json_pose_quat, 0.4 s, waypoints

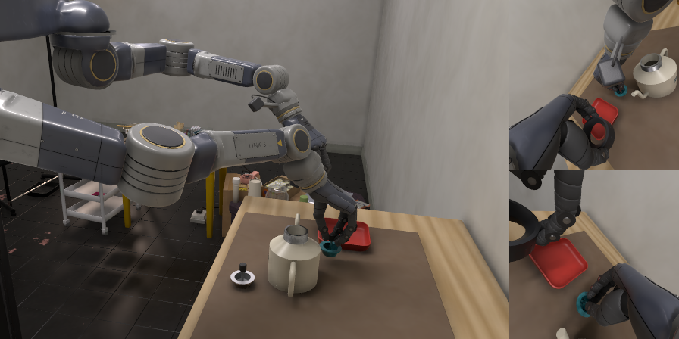R 623 182 930, 0 0 -100, 94 34 0, 5, tips 15 37 124, 21 56 125, 4 58 125, -13 53 122, -28 54 109. L 551 308 1008, 0 0 -100, -90 43 0, 50, tips 15 -12 124, 23 -76 125, 6 -77 125, -10 -43 56, -22 -42 51. Base. Camera 579 -669 1388, -14 92 -36, 99 16 5
{"right": {"position": [0.623, 0.182, 0.930], "rotation": [0.000, 0.575, 0.818, -0.001], "gripper": 0.005, "thumb": [0.015, 0.037, 0.124], "index": [0.021, 0.056, 0.125], "middle": [0.004, 0.058, 0.125], "ring": [-0.013, 0.053, 0.122], "little": [-0.028, 0.054, 0.109]}, "left": {"position": [0.551, 0.308, 1.008], "rotation": [0.001, -0.535, 0.845, 0.000], "gripper": 0.050, "thumb": [0.015, -0.012, 0.124], "index": [0.023, -0.076, 0.125], "middle": [0.006, -0.077, 0.125], "ring": [-0.010, -0.043, 0.056], "little": [-0.022, -0.042, 0.051]}, "base": [0.000, 0.000, 0.000]}

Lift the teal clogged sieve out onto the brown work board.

{"right": {"position": [0.623, 0.182, 0.909], "rotation": [-0.003, 0.578, 0.816, -0.001], "gripper": 0.000, "thumb": [0.015, 0.043, 0.122], "index": [0.021, 0.053, 0.124], "middle": [0.004, 0.055, 0.123]}, "left": {"gripper": 0.035, "thumb": [0.016, -0.039, 0.120], "index": [0.022, -0.064, 0.123], "middle": [0.006, -0.064, 0.122], "ring": [-0.011, -0.043, 0.056], "little": [-0.021, -0.042, 0.051]}, "base": [-0.001, 0.000, 0.000]}
